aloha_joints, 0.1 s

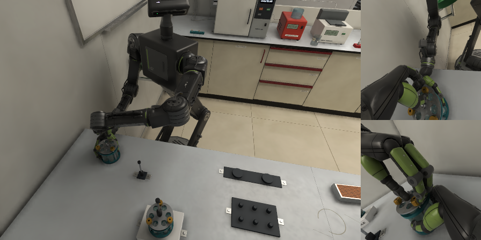R joints 13 8 -40 94 -4 -23 89, 514 86 37, 30 88 -36, 95 -28 12, 72, tips 15 10 125, 21 103 125, 4 91 126, -13 93 122, -27 93 108. L joints 89 30 -99 79 125 -64 -68, 485 59 107, -1 0 -100, 29 96 0, 25, tips 16 -27 124, 24 -67 125, 6 -67 125, -10 -40 66, -21 -39 60. Torso joints 450. Base. Camera 726 740 824, -54 -49 -69, -68 73 1
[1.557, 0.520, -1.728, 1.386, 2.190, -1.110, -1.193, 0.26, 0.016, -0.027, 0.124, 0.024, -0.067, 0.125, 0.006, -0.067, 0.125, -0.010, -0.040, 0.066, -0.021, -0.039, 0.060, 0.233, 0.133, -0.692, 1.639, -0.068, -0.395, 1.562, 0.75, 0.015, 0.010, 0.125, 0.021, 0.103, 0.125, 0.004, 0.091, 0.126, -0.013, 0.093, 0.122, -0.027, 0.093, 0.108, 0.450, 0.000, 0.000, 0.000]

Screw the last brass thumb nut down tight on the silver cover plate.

[1.642, 0.616, -1.848, 1.601, 2.039, -0.798, -0.721, 0.26, 0.015, -0.027, 0.124, 0.023, -0.067, 0.125, 0.006, -0.067, 0.125, -0.010, -0.040, 0.065, -0.021, -0.039, 0.060, 0.233, 0.132, -0.692, 1.635, -0.073, -0.393, 1.559, 0.59, 0.014, 0.035, 0.122, 0.022, 0.092, 0.128, 0.003, 0.081, 0.124, -0.013, 0.091, 0.122, -0.027, 0.093, 0.108, 0.451, 0.000, 0.000, 0.000]
